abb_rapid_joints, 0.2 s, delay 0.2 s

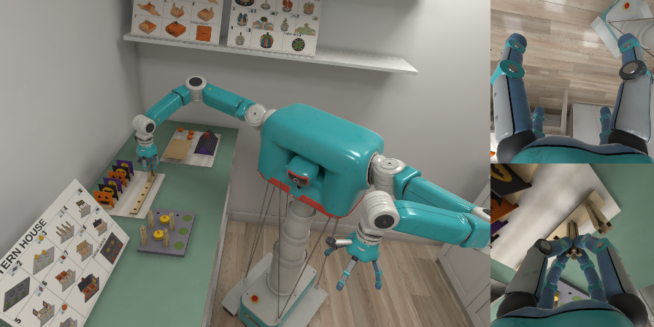R joints 43 96 -58 90 -81 72 59, 386 -590 99, 0 0 -100, -59 81 0, 11, tips 0 -10 124, 12 0 124, 0 15 124, -12 0 124. L joints 79 83 -58 118 -74 97 -35, 385 327 265, 0 0 -100, 0 -100 0, 126, tips 0 73 123, 73 0 123, 0 -73 123, -73 0 123. Torso joints 455. Base. Camera 996 384 934, -66 -48 -58, -64 76 10
T_ROB_R: MoveAbsJ [43.2,96.2,-58.4,89.9,-80.6,71.9,58.7], vmax, fine, tool0;
T_ROB_R: g_MoveTo 10.9;
T_ROB_R: Set_thumb [0.0,-9.8,124.1];
T_ROB_R: Set_index [12.2,0.0,124.1];
T_ROB_R: Set_middle [0.0,14.5,124.2];
T_ROB_R: Set_ring [-12.2,0.0,124.0];
T_ROB_L: MoveAbsJ [79.2,82.9,-57.6,117.8,-73.6,97.4,-35.2], vmax, fine, tool0;
T_ROB_L: g_MoveTo 126.1;
T_ROB_L: Set_thumb [0.0,72.7,123.1];
T_ROB_L: Set_index [72.8,0.0,123.1];
T_ROB_L: Set_middle [0.0,-72.8,123.1];
T_ROB_L: Set_ring [-72.8,0.0,123.1];
Set_torso [455.0];
Set_base [0.0,0.0,0.0];

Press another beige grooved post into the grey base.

T_ROB_R: MoveAbsJ [44.8,97.5,-57.2,91.6,-80.0,74.5,60.0], vmax, fine, tool0;
T_ROB_R: g_MoveTo 0.0;
T_ROB_R: Set_thumb [0.0,22.1,97.8];
T_ROB_R: Set_index [-27.3,0.0,85.8];
T_ROB_R: Set_middle [0.0,-27.0,85.3];
T_ROB_R: Set_ring [26.3,0.0,86.2];
